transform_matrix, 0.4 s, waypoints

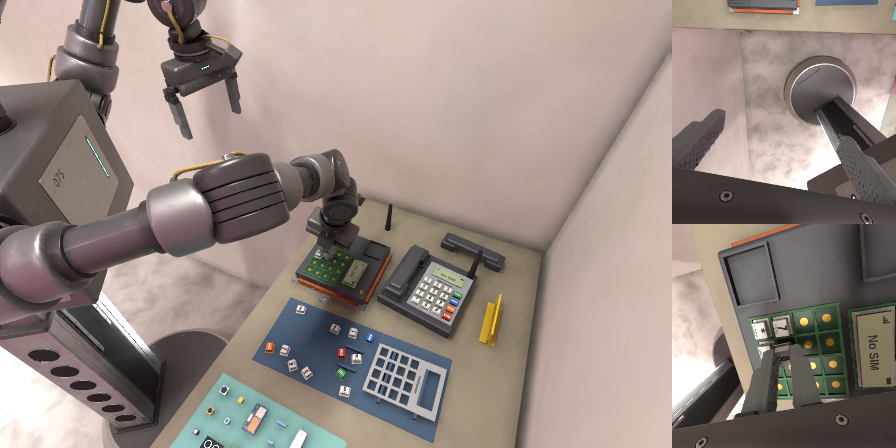R 577 -34 69, -12 20 -97, 78 -59 -21, 13. L 376 71 394, 0 0 -100, -76 -65 0, 110. Base. Camera 495 -614 754, 12 69 -71, 98 -19 -1
right matrix: 0.611 0.783 -0.116 0.577 0.787 -0.585 0.195 -0.034 0.085 -0.210 -0.974 0.069; gripper: 0.013
left matrix: 0.652 -0.758 -0.001 0.376 -0.758 -0.652 0.002 0.071 -0.002 -0.001 -1.000 0.394; gripper: 0.110
base: 0.000 0.000 0.000

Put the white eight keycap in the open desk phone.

right matrix: 0.613 0.782 -0.114 0.577 0.785 -0.587 0.199 -0.034 0.089 -0.211 -0.973 0.065; gripper: 0.011
left matrix: 0.652 -0.758 -0.001 0.375 -0.758 -0.652 0.003 0.070 -0.003 -0.001 -1.000 0.394
